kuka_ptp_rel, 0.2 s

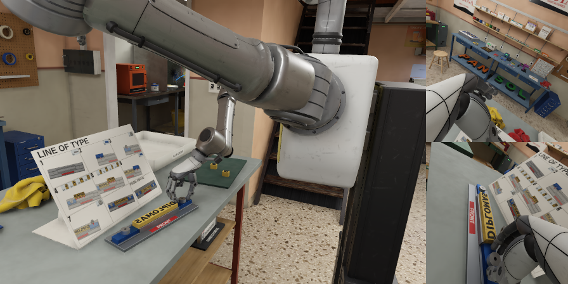R joints 77 56 -127 126 -8 -42 103, 470 -129 45, 1 -1 -100, 77 64 0, 29, tips 15 28 134, 26 74 135, 7 74 135, -10 44 71. L joints 97 71 -50 117 -107 79 -50, 582 100 588, 43 -70 -57, -80 -59 11, 104, tips 9 10 133, 25 -112 135, 6 -113 135, -11 -113 131. Torso joints 836. Base. Camera 59 791 542, 30 -91 -27, -94 -33 4

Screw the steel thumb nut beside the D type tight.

R: PTP_REL {A1 2.55, A2 0.68, A3 -0.68, A4 -7.64, A5 -6.24, A6 22.85, A7 -10.40}
R: GRIP(29.7)
L: PTP_REL {A1 0.00, A2 0.01, A3 -0.06, A4 0.04, A5 -0.02, A6 -0.04, A7 0.04}
